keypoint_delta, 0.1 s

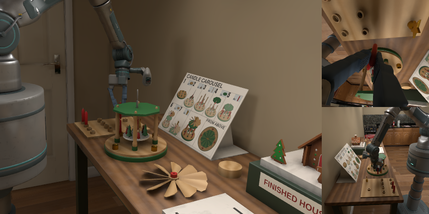R -155 371 1368, 4 92 -39, 100 0 9, 13. Base. Camera 481, 1 25 97, 100 -5 0

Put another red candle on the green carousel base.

R558496490491500503483500494 B500500500
